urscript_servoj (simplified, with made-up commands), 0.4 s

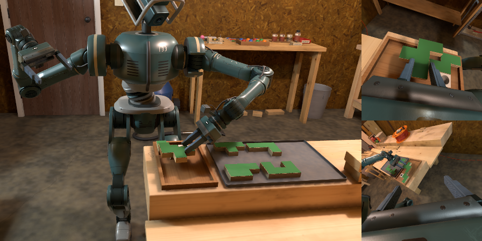R joints -4 61 53 125 -66 89 -3, 343 -338 299, 56 65 -51, 65 -73 -21, 110. L joints 79 53 -91 96 -54 49 -63, 489 114 77, 5 -77 -64, -100 -6 0, 38. Torso joints 304. Base. Camera 1476 -99 602, -90 17 -39, 16 99 5
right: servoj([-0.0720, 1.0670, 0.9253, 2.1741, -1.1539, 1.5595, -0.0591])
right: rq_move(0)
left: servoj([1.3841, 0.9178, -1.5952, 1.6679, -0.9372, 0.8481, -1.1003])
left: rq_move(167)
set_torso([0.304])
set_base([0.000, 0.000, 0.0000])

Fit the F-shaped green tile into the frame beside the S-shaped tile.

left: servoj([1.3606, 0.8935, -1.5863, 1.6320, -0.9199, 0.8802, -1.1615])
left: rq_move(188)
